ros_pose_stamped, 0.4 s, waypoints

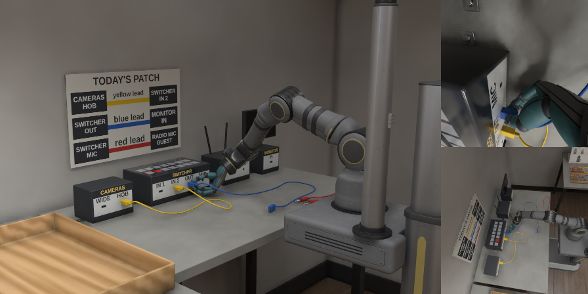R 652 44 45, 63 78 -4, -13 5 -99, 6, tips 9 29 104, 16 47 106, 6 49 105. Base. Camera -601 1242 522, 67 -71 -20, -73 -69 0
pose: {position: {x: 0.6517, y: 0.0442, z: 0.0447}, orientation: {x: -0.664, y: 0.284, z: -0.189, w: 0.665}}
gripper: {position: 0.0061}
thumb: {thumb_x: 0.0094, thumb_y: 0.0292, thumb_z: 0.1041}
index: {index_x: 0.0156, index_y: 0.0473, index_z: 0.1062}
middle: {middle_x: 0.0060, middle_y: 0.0486, middle_z: 0.1047}
base: {forward: 0.0000, left: 0.0000, turn_left: 0.000}

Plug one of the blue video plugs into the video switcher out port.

pose: {position: {x: 0.6593, y: 0.0462, z: 0.0471}, orientation: {x: -0.663, y: 0.284, z: -0.192, w: 0.666}}
gripper: {position: 0.0000}
thumb: {thumb_x: 0.0149, thumb_y: 0.0525, thumb_z: 0.0939}
index: {index_x: 0.0167, index_y: 0.0318, index_z: 0.0999}
middle: {middle_x: 0.0050, middle_y: 0.0394, middle_z: 0.1006}
